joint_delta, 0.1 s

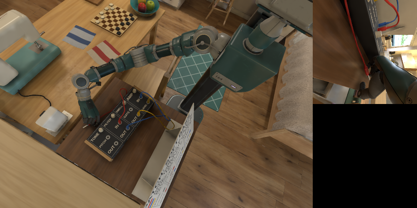R joints 25 48 -1 62 89 -75 -119, 585 -451 2, 57 -7 -82, 13 99 1, 29, tips 16 18 107, 15 81 111, 7 44 74, -10 40 66, -21 39 60. Torso joints 653. Base. Camera 616 -125 796, -38 -10 -92, -55 83 13

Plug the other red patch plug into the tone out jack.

R499499498502494506501501t500499500i501499500m500500500r500500500l500500500 B500500500
